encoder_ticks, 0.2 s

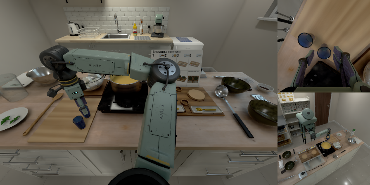R joints 20 111 -76 107 -66 96 -35, 577 273 80, 0 0 -100, 81 59 0, 58. Torso joints 618. Base. Head 0 40. Camera 241 0 457, 76 0 -64, 0 -100 0
2279,3308,1183,3268,1299,3144,1648,58,618,0,0,2048,2047,2504

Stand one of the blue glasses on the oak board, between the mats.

2280,3298,1170,3282,1286,3130,1653,58,618,0,0,2048,2047,2504
